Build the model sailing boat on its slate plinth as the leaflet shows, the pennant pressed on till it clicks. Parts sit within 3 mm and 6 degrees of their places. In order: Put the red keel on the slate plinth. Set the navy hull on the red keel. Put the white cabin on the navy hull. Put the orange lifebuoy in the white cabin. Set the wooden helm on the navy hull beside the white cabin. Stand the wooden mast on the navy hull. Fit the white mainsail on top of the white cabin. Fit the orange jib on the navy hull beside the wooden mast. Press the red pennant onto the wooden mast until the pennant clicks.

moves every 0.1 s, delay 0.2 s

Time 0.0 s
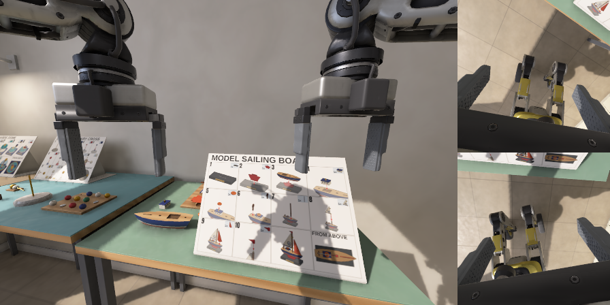C509 R543518310500600500599500512110e593487264 L458520309500600500599500511110e416484253 E494509

hold
R500499500 L500499500
R500495500e500495500 L500495500e500495500
R500490500e500489500 L500490500e500489500
R500485500e500484500 L500485500e500484500
R500481500e500481500 L500481500e500481500
R500477500e499479500 L500477500e501479500
R500475500e498479500 L500475500e502479501
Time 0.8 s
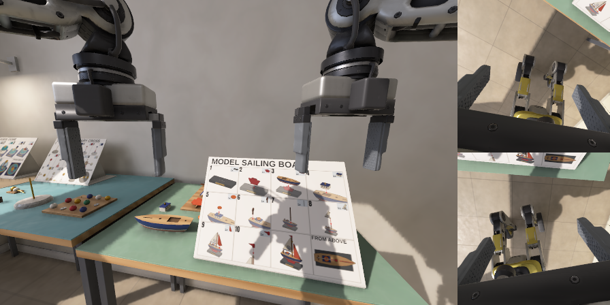C509 R543518310500600500599500512110e593487264 L458520309500600500599500511110e416484253 E494509

R500477500e499480500 L500477500e501480501
R500480500e500480500 L500480500e500480500
R500481500e500480500 L500481500e500480500
R500480500e500480500 L500480500e500480500
R500479500e500480500 L500479500e500480500
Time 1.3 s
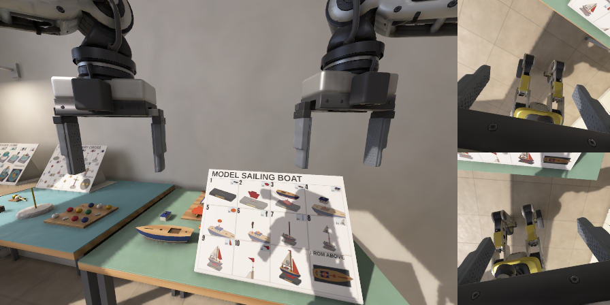C509 R543516310500600500599500512110e592487264 L458518309500600500599500511110e417484253 E494509

R500480500e500480500 L500480500e500480500
R500482500e501481500 L500482500e499480500
R500481500e501480500 L500481500e499480500
R500479500e500479500 L500479500e500480500
R500480500e500480500 L500480500e500480500
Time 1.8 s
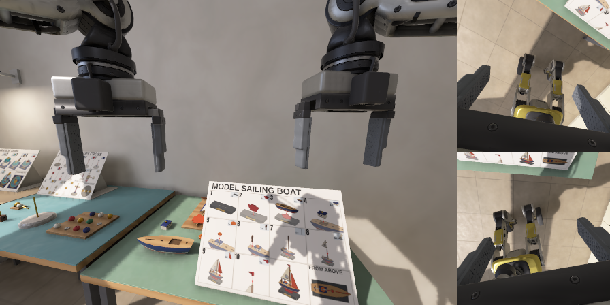C509 R543516310500600500599500512110e592487264 L458518309500600500599500511110e416484253 E494509

R500480500e500480500 L500481500e500480500
R500480500e500480500 L500480500e500480500
R500480500e500480500 L500480500e500480500
R500481500e501480500 L500481500e500480500
R500481500e501480500 L500481500e500480500
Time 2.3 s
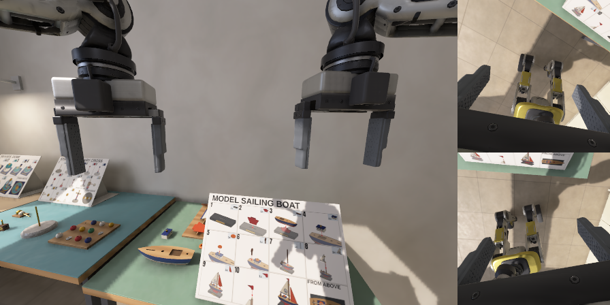C509 R543516310500600500599500512110e592487264 L458518309500600500599500511110e416484253 E494509

R500480500e500480500 L500479500e500480500
R500479500e500480500 L500479500e500480500
R500480500e500480500 L500480500e500480500
R500482500e501480500 L500483500e499480500
R500486500e503481500 L500487500e498480500
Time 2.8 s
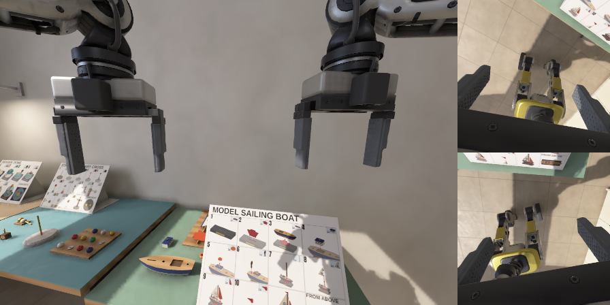C509 R543516310500600500599500512110e592487264 L458518309500600501599500511110e416484253 E494509

R500491500e502487500 L500491500e498487500
Le500495500
hold
hold
hold
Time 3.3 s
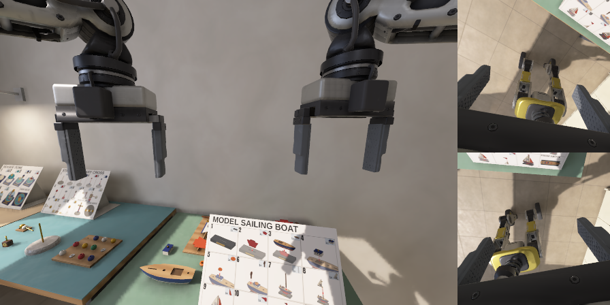C509 R543518310500600500599500512110e593488264 L458520309500600500599500511110e416484253 E494509

R500499500 E500501
E499516
E497545
E494579
E492603
E492610
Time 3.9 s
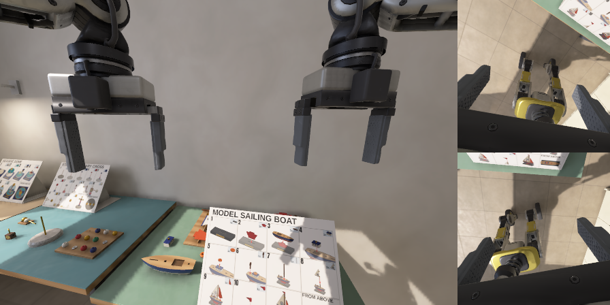C513 R543516310500600500599500512110e593486264 L457519308500600500599500512110e416482252 E494513

E493597
E495567
hold
hold
hold
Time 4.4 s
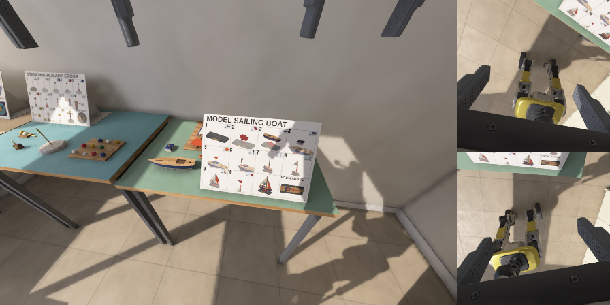C544 R540505314500600500599500516110e591474270 L454507309500600500599500516110e415471251 E491544

hold
hold
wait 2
B500500494
B500500483
B500500476
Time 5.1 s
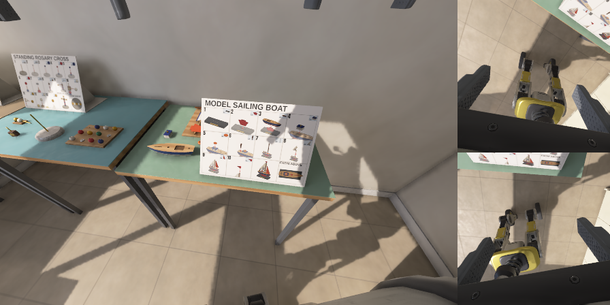C545 R540504314500600500599500516110e591474270 L454506309500600500599500516110e415470251 E491545

B500500482
B501500491
B505500490
B511500480
B517500467
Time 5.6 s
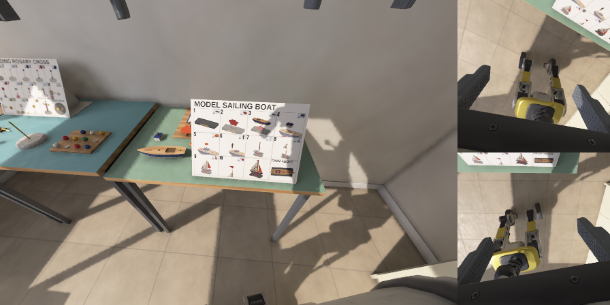C545 R540504314500600500599500516110e591474270 L454506309499600501599500516110e415470251 E491545

R502501502 B522499457
L501500501 B527498448
R501500500 L501500501 B531498440
B534498433
B537498428
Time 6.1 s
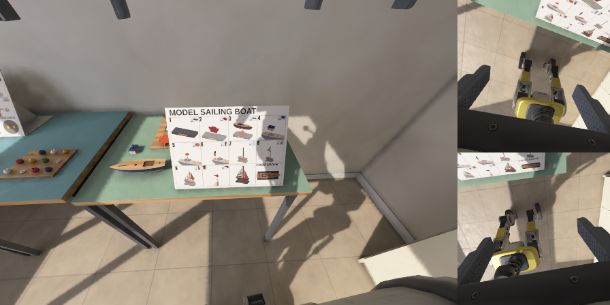C545 R540504314500600500599500516110e591474271 L454506309500600501599500516110e415470248 E491545

L501500500 B538498425
R501500500 B539497423
B539497423
B538497425
B537497428
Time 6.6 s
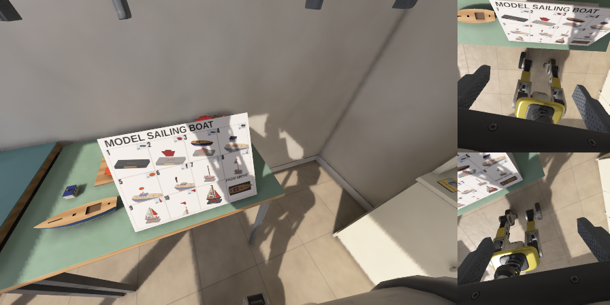C545 R540504314500600500599500516110e591474270 L454506309500600500599500516110e415470247 E491545

B534498433
R500500500 B530498440
B526499448
B522499456
B517500466
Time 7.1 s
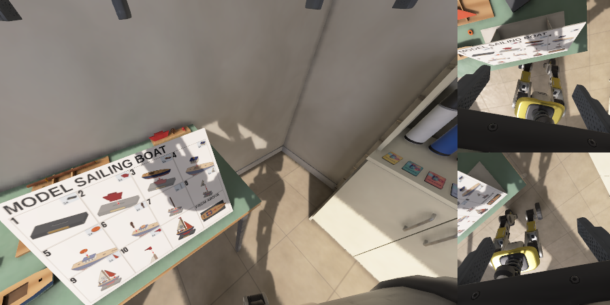C546 R540504314500600500599500516110e591474270 L454506309499600500599501516110e415470248 E491545

L499500499 B512500478
R499499499 B506500489
R498499499 B501500493
R499500499 B499500485
L500499499 B500500471
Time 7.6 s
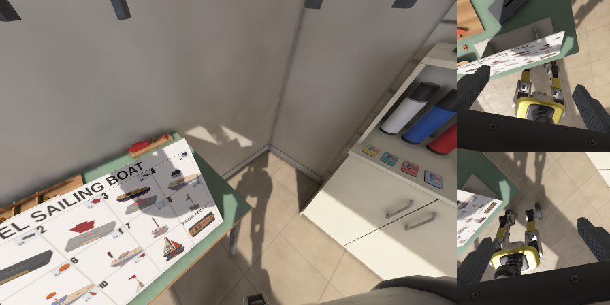C545 R540504314500600500599500516110e591474270 L454506309500600500599500516110e415470251 E491545

B500500456
R502500501 L501500502 B500500444
L501500500 B500500436
R501500499 B501500431
L501500500 B500500430
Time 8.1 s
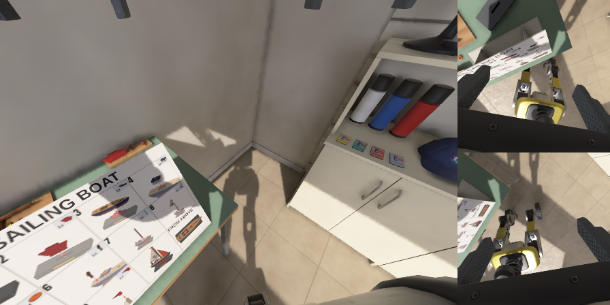C545 R540504314500600500599500516110e590474272 L454506309500600500599500516110e414470249 E491545

B500500431
B500500436
B500500445
L499500500 B500500456
B500500469
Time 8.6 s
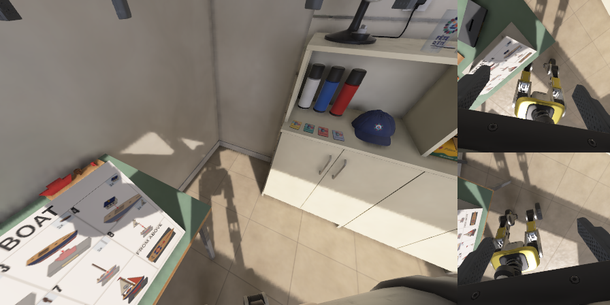C545 R540504314500600500599500516110e590474272 L454506309499600500599501516110e414470250 E491545

B500500483
R498500500 L498500499
hold
L499500500
hold
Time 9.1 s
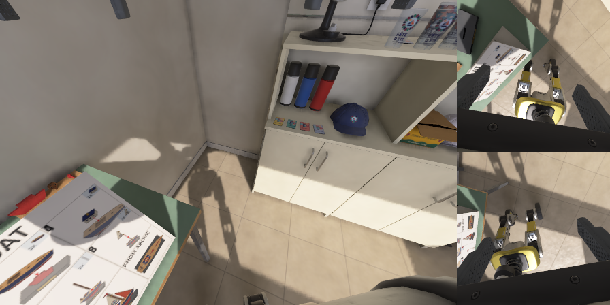C545 R539504314500600500599500516110e591474270 L454506309500600500599500516110e415470251 E491545

hold
L500500500 E507499
E528497
E559494
E592491
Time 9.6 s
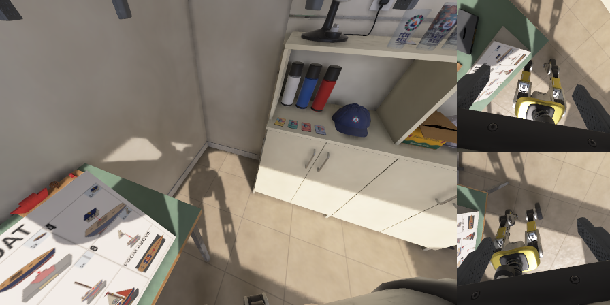C545 R541504313500600500599500514110e592474269 L455506309500600500599500514110e415470253 E492545

E619489
E637487
E644486
E639486
E622488
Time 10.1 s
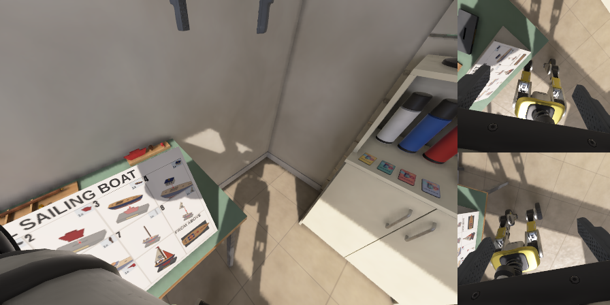C542 R579505279500600500591500459110e599475213 L505507321500600501591500459110e440471294 E524542

E594491
E559495
hold
hold
hold
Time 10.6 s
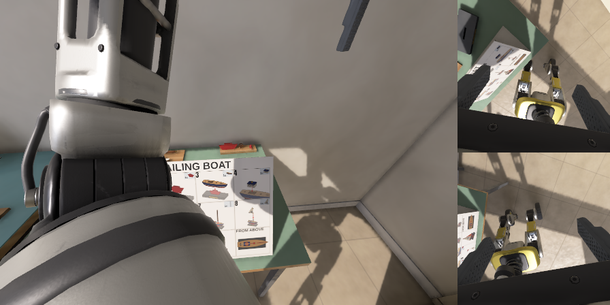C539 R593506228500600500555500417110e575476163 L553508304500600501555500417110e485472316 E557539

hold
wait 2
R501505498500499500500 L498504504500499500460e498504507
R502512496e508509493 L496510510500497499460e495509515
R503522493500498500500e517518488 L492518520501494499460e488512519
R505531490500496500500e521526484 L489525529501492499500e482514522
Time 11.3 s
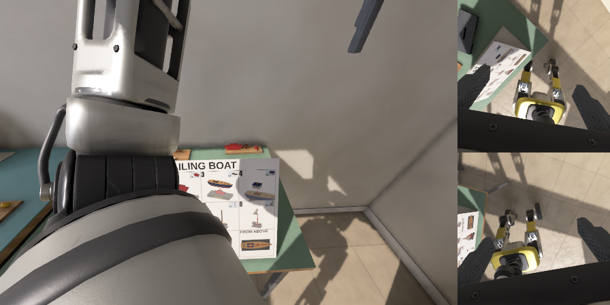C539 R594508227500600500555500417110e576478161 L553510305500600501555500417092e485474320 E557539

R507541486500495500500e518528480 L486532536501490498500e479522529
R508548484500494500500e513528477 L484537540502489498500e477527531
R508550484500494500500e510528477 L482539542502488498500e477531530
R508549483500494500500e511531479 L482538542502488498500e476531526
R507544485500494500500e511532482 L483538543502488498500e477531522
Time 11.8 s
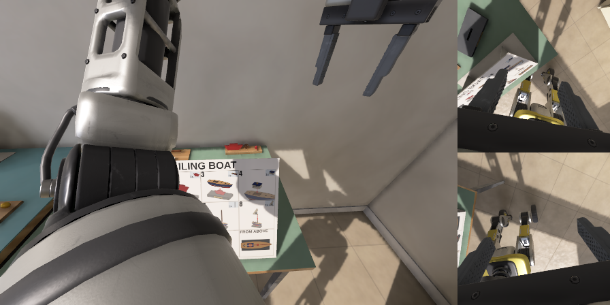C539 R597529220500600500562500422110e584492149 L546526323503600503569500428068e473487334 E557539

R506536488500495500500 L483539543503488499500e478534520
R504524492 L482539542503488499500e479532516
R502514495500499500500 L482538542503489499500e479532513
L482538543503489498500e480533510
R501502499 L482539543502488498500e482534508
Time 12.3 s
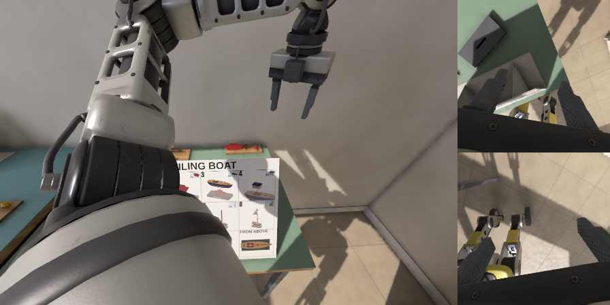C539 R600549213500600500568500427110e587504142 L536548346505599509584500445068e461505345 E557539

R500500500 L482538542502488499500e484531506
L482538542503488499500e487527504
L482538542504488499500e488524502
L482538543503488499500
L482538543503488499500
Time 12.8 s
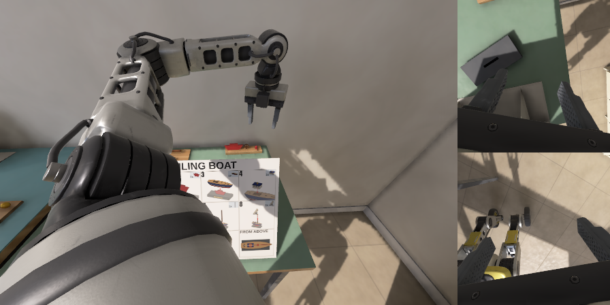C539 R600549213500600500568500427110e587505142 L527567367506599513593500463068e454519347 E557539

L482538543503488500500
L482538542503488500500
L482538542504488499500
L482538542504489499500e508513504
L483538541503489500500
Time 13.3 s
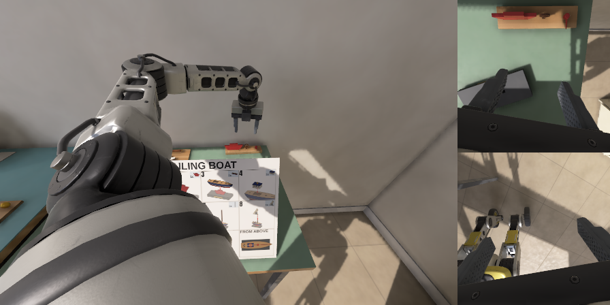C539 R600549213500600500568500427110e587505142 L517588391502598519599500486068e452526348 E557539

L485534537503490500500
L488528532503491500500
L492520522502493500500
L496512513501496499500
L499504506
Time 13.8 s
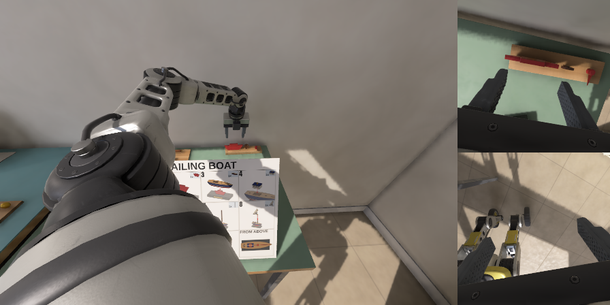C539 R600549213500600500568500427110e587505142 L507609414497597525600501507068e461533351 E557539

hold
hold
L501500500
hold
L500501500
L500504499
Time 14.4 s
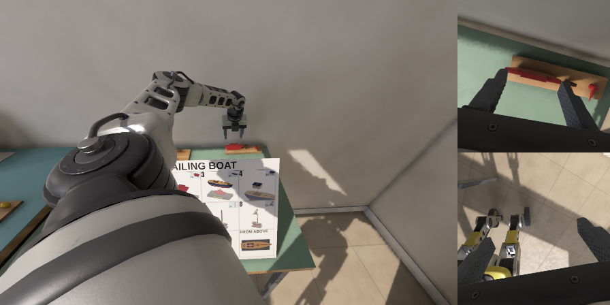C539 R600549213500600500568500427110e587505142 L506611416498597526600500509068e462534351 E557539

L501508499
L502515500500501500500
L501519500
L501519500
L501517499500501500500
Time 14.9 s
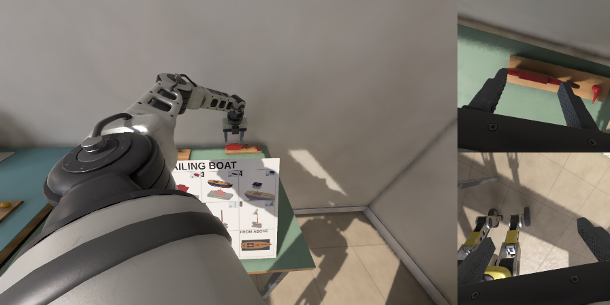C539 R600549213500600500568500427110e587505142 L507616416498597526600500508068e464535351 E557539

L501512500
L500506500
L500503500
L500501500
hold
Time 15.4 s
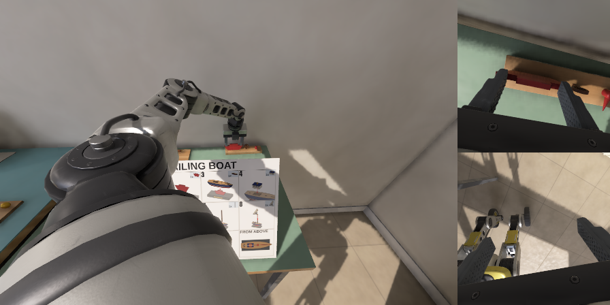C539 R600549213500600500568500427110e587505142 L507622416498597526600500508068e467538351 E557539

L500499500500500500460
L500500500500500500460
L500500500500500500460
L500500500500500500490
L500500500500500500490
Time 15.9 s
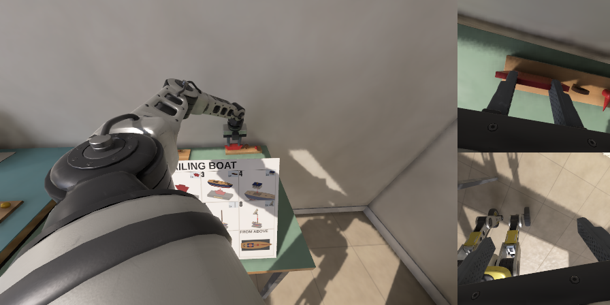C539 R600549213500600500568500427110e587505142 L507622416498597526600500508043e467538351 E557539

L500500500500500500490
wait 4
L500497500
L500493500
L500486500
L500480499
L498473492500498500500
L495468483500496500500
L491462472500494500500
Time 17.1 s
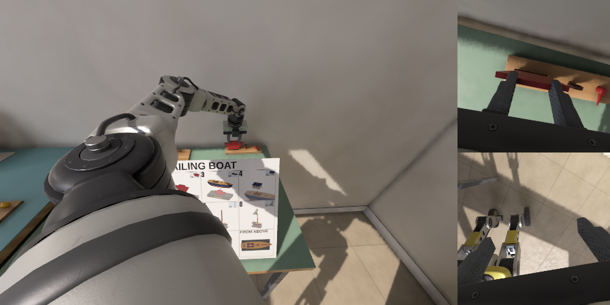C539 R600549213500600500568500427110e587505142 L507617415498597526600500508043e464536351 E557539

L489459463500492500500
L488464458500491500500
L488475456499491501500
L487492454499491501500
L486508453499491501500
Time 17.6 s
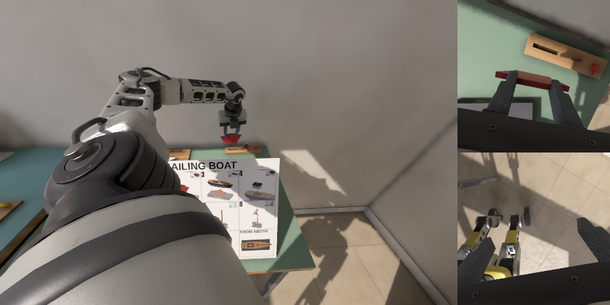C539 R600549213500600500568500427110e588505142 L503597399496596526598499520043e445532346 E557539

L487519456499492500500
L489524461499493500500
L492520472499495500500
L496512483500497500500
L498505492
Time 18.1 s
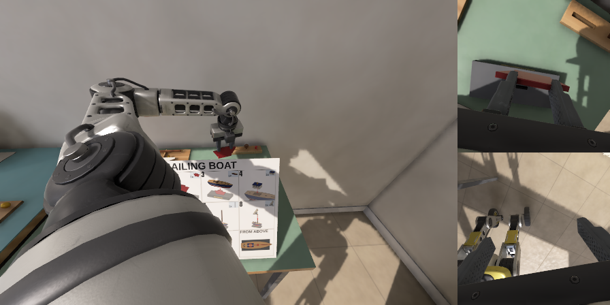C539 R600549213500600500568500427110e588505142 L496601375491596525594500535043e433537340 E557539

hold
L500500500499500500500
hold
hold
L499504497
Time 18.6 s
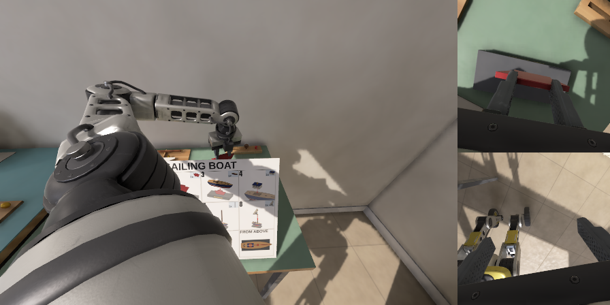C539 R600549213500600500568500427110e587505142 L495604371490597524593500537043e431537339 E557539

L498509494
L496515491
L496519489
L497518492
L499514497
